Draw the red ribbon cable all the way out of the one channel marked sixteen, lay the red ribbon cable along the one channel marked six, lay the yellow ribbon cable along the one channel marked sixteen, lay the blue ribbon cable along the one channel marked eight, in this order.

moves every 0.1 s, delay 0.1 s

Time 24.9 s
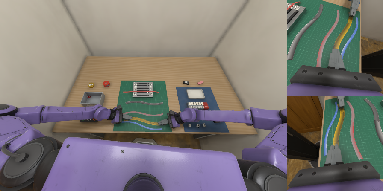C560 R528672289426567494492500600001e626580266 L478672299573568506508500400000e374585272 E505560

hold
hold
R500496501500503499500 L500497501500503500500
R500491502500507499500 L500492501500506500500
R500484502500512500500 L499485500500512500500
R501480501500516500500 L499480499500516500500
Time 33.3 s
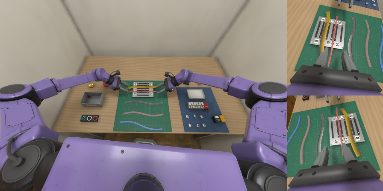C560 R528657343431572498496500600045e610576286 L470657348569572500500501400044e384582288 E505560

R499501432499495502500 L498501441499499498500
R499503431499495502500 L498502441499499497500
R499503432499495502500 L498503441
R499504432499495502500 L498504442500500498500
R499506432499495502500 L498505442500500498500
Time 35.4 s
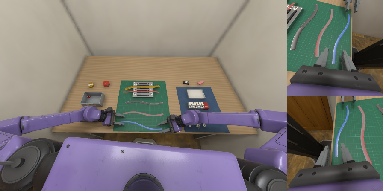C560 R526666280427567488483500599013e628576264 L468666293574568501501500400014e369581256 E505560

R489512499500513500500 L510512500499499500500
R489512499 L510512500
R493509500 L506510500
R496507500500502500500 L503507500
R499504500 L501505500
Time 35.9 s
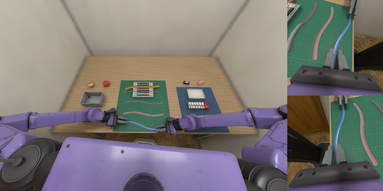C561 R523670280426567496495500600014e624577270 L471670293574568501502499400014e371582263 E505560

R500503499
R500503499 L500502500
L500502500e501504498
hold
hold
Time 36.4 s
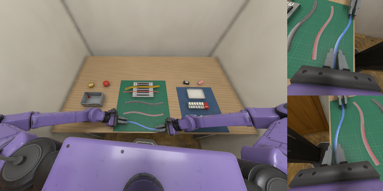C560 R523672280426567496495500600013e624578270 L471672293574568501502499400014e371583263 E505560

R500501500
hold
hold
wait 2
R500500500500500500497 L500500500500499500497
hold
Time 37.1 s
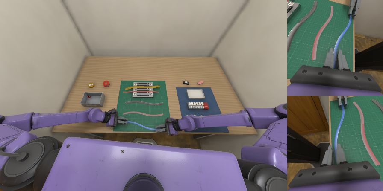C560 R523672280426567496495500600012e624578270 L471672293574567501502500400014e371583263 E505560

R500500500500500500497 L500500500500500500497
hold
R500500500500500500497 L500500500500500500497
hold
hold
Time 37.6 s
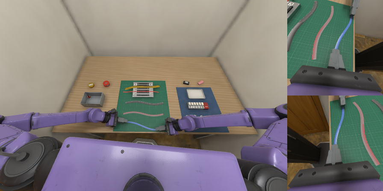C560 R523672280426567496495500600000e624578270 L471672293574567502503500400000e371583263 E505560

hold
R500496500500503500500 L500496500500503500500
R499491501500507500500 L500491500500507500500
R499484501500512500500 L499484500500512500500
R501480501500516500500 L499480499500516500500
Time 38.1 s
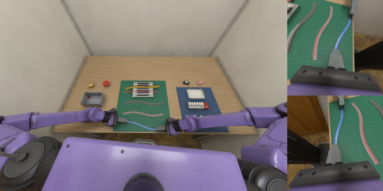C560 R522670280426567501501500600000e622574273 L471670293574568498497500400000e370583263 E505560

R503479501500513500500 L498479499500518500500
R503482501 L498481499500517500500
R503488500 L499487499500513500500
hold
hold
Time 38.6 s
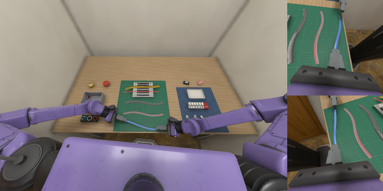C560 R523663280426567509513500599000e619563275 L470663293572568483478500403000e371582264 E505560

L500499500
hold
hold
R500501500500498500540
R502504500500495500540
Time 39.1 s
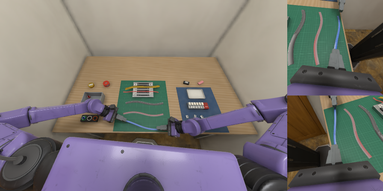C560 R523663280426567509512500599002e619563275 L470663293572568483477500403000e371581264 E505560

R502506499500492500540
R505508500500491500511
R506508500500491499500
R506507500500493499500
R504504500
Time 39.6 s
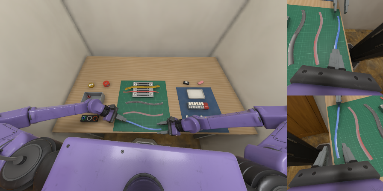C560 R525666280426567501501500600045e625571267 L470663293572568483477500403000e370581264 E505560

R502502500500498500500
hold
hold
R500500500
hold
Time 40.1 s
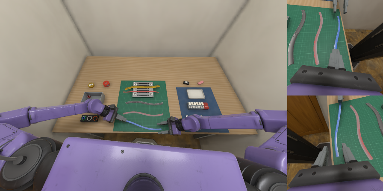C560 R525666280426567500499500600045e627573265 L470663293572568483477500403000e371581264 E505560

R498501500500500500469
R493505500
R487509500
R484512501
R485512501
R490510501
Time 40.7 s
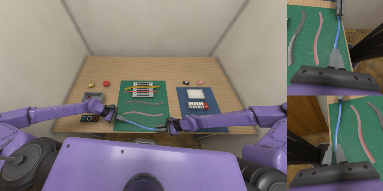C560 R522669280426567499499500600014e621573275 L470663293572568483477500403000e371581264 E505560

R495507500
hold
R501503500
R501503500
hold
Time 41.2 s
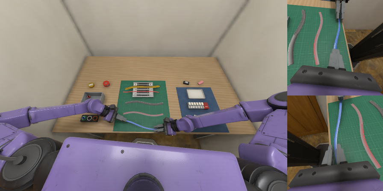C560 R520671280426567500499500600014e619574277 L470663293572568483477500403000e371581264 E505560

hold
hold
R500501500500500500497
hold
hold
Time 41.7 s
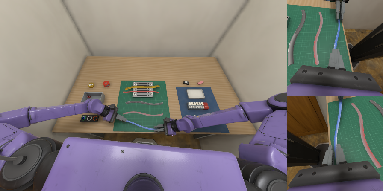C560 R520672280426567500499500600011e619574277 L470663293572568483477500403000e371582264 E505560

R500501500500499500497
hold
R500501501500500500497
L500500500
hold
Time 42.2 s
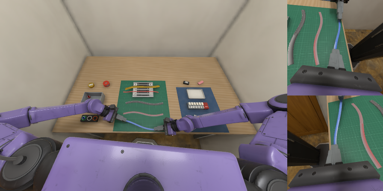C560 R520672280426567499499500600000e620575277 L470663293572568483477500403000e371581264 E505560

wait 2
R500493501500501500500 L500500500500497500500
R501486502500503500500 L500499501500495500500
R503478503500507500500
R504475505500509500500 L500499500500497500500
R505479507500510500500
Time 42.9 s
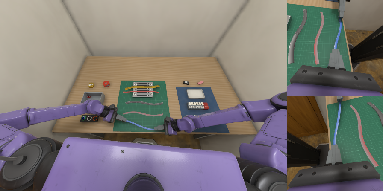C560 R520667281426567502503500600000e618567278 L470663293572568486481500402000e370581262 E505560

R506486508500509500500
R505494506 L500501500
R504498504
R502500501500502500500
hold
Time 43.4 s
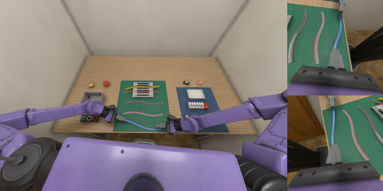C560 R522663283426567509512500599000e618562277 L470663293572568486481500402000e370581262 E505560

R500500500
hold
hold
R500502498500497500540
R500504496500493500540
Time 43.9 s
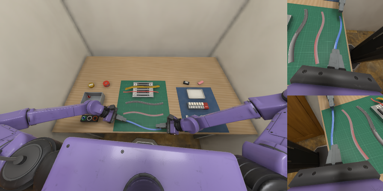C560 R522663283426567509513500599002e617562277 L470663293572568486481500402000e370581262 E505560

R500506494500490500540
R501508493500489500511
R502508494500490500500
R502506495500492500500
R502504497
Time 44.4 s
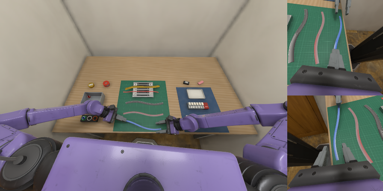C560 R522666281425567500500500600045e624573269 L470663293572568486481500402000e370581262 E505560

hold
R500501499500499500500
hold
hold
hold
R494504499500500500469
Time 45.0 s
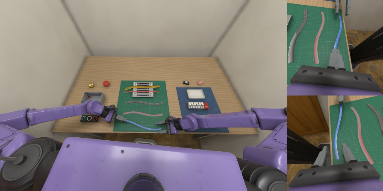C560 R523666280426567498497500600045e626575268 L470663293572568486481500402000e370581262 E505560

R489509499
R486513499
R488513500
R492510500
R497507499
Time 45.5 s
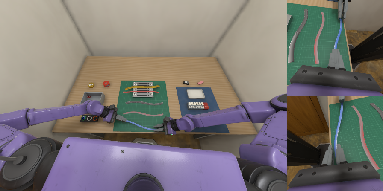C561 R519670280426567498497500600014e619574277 L470663293572568486481500402000e370581262 E505560

R499504500
R500503500
hold
R500502500
hold
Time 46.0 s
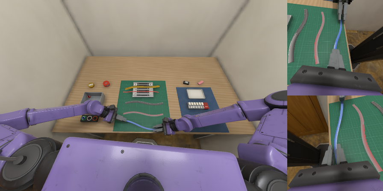C560 R518672280426567498497500600014e618575279 L470663293572568486481500402000e370581262 E505560

hold
hold
R500501500500500500497
hold
R500501500500500500497
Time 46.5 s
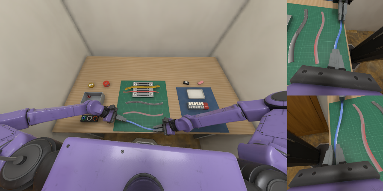C560 R518672280426567498497500600010e618575279 L470663293572568486481500402000e370581262 E505560

hold
R500501501500500499497
hold
hold
hold
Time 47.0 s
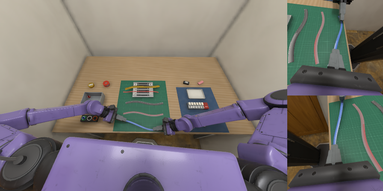C560 R518672280426567498497500600000e617574280 L470663293572568486481500402000e370581262 E505560

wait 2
R500499500
R500497501
R500493503 L500500500500499500500
R501490505500501500500 L500500500500498500500
R503486510500503500500 L501500500500496500500
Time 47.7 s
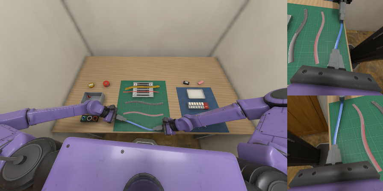C560 R518671280426567498497500600000e617572279 L470663293572568487482500402000e370581262 E505560

R504484515500504500500 L500500500500495500500
R505484520500505500500 L500500500500493500500
R505485522500505500500 L500500501500492499500
R504488519500505500500 L500500501500493500500
R504491515500504500500 L500500500500495500500
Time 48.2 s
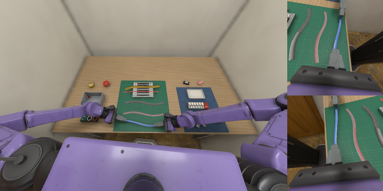C560 R520665287426567502503500600000e621570274 L470663293574567492490500401000e369581260 E505560

R502494510 L500500500500497500500
hold
hold
hold
hold
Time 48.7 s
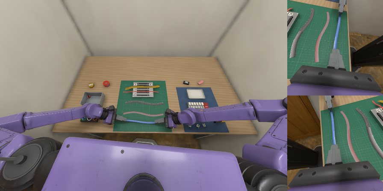C560 R521663290426567504506500600000e622570273 L470663293574567495493500400000e369581259 E505560

R501498511 L500497511
R501495523500500499500 L501494522500500501500
R503492539 L502492538
R503491550500500498500 L503491550500499502500
R504492561500499498500 L503492560500499502500
R504492567500499498500e489508517 L503492566500498502500
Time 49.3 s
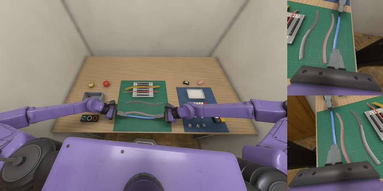C560 R521661302427569504506500600000e623574272 L471661305573568495494500400000e372581267 E505560

R504493571500499498500 L503494569500498502500
R504494573500499498500 L504495570501498502500
R503496574500499498500 L503497570501498503500
R504498574501498498500 L503499570501498503500
R504500574501498498500 L503500571501498503500
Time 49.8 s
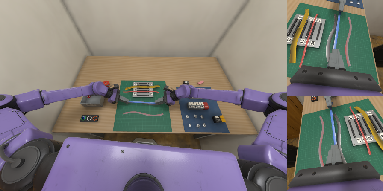C560 R523658330429571502503501600000e615578282 L472658332571571497496500400000e380581284 E505560

R504502573501499498500 L504502571501498502500
R504505573500499497500 L504506570500498502500
R504508572 L503509569500498502500
R503512566501499497500 L503512563501498503500
R503514556 L502514554
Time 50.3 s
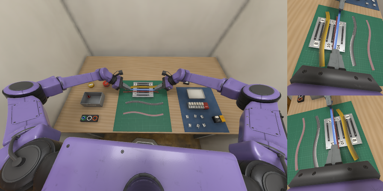C560 R524660358431573500501501600000e598585294 L474660359569572498498499400000e395585299 E505560

R503514542501500498500 L501514542
R502513529 L500513529
R501509517 L500509516
L500505507500499501500
hold
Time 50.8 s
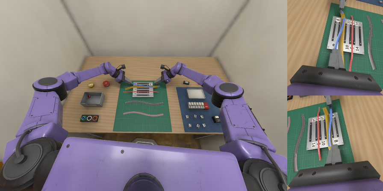C561 R525665372432574500500500600000e584591299 L475665373568573499498500400000e405589304 E505560

hold
hold
hold
R502500499500500499536 L501495500
R504500499 L502489500
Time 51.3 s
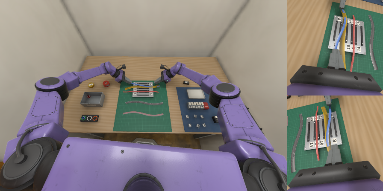C560 R525665373433574500501500600012e584591299 L475665373567574499499500400000e405589305 E505560

R507499498 L504480500
R510498497 L507472500
R513498496 L511465500
R514497495 L515459500
R513498495 L519457500
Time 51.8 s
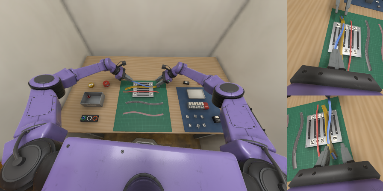C560 R528665372433574500501500600036e587590298 L477656374567574499499500400000e404585305 E505560

R512497496 L522456499
R508498497500500501500 L523457499
L525458499
L525458500
L525459500
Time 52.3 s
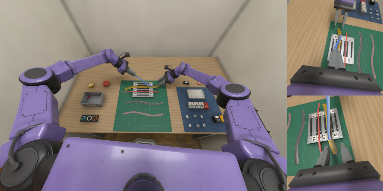C560 R532664371433574501501500600036e591589297 L487637373567574499499500400000e405575306 E505560

R500500500 L524462500
L522467499
L518475500
L514482500
L508490500
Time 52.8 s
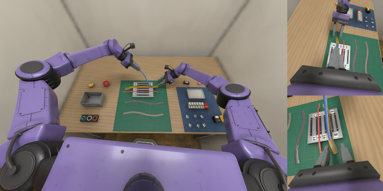C560 R532664371433574501501500600036e591590297 L495625373567574499499500400000e408570307 E505560

hold
hold
hold
hold
R495500497500500504492e500501500
R489500494500500509484
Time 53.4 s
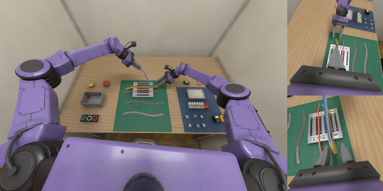C560 R532664371432573501501500600035e591590297 L496624373567574499499500400000e409569308 E505560

R480502491500500515500
R474503489500500519500
R472504491500500519500
R474505493500500518500
R479505497501500513500
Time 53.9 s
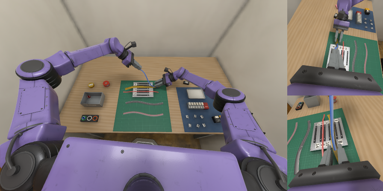C560 R523665367418557500500500600020e590597295 L496624373567574499499500400000e408570308 E505560

R485505498500500509497
R491504499500500505497
hold
R498501500
hold
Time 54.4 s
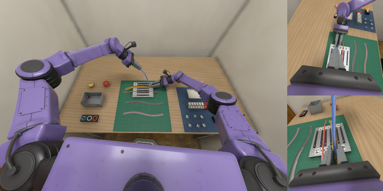C560 R519667367413550500500500600017e587601295 L496624373567574499499500400000e409570308 E505560

hold
R500500500500500499483
hold
hold
hold
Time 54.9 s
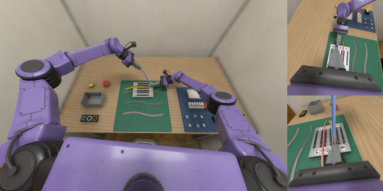C560 R519667367414550500500500600000e586601295 L496624373567574499499500400000e409570308 E505560

hold
R500499500500501499500 L496501500
R500498500500501496500 L491504500
R501496500500500493500 L484508500
R502494501500500490500 L479512500
R504493502500500487500 L474518500
R505493504500500485500 L473524500
